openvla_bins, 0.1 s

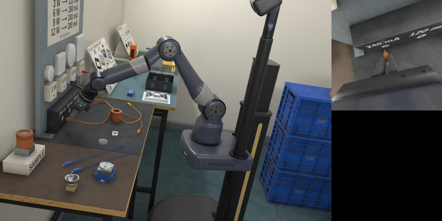R -433 32 1549, -62 72 31, 5 -36 93, 11. Base. Camera 704, 13 -92 -36

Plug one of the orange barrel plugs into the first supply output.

127 127 129 128 128 128 0 128 128 128
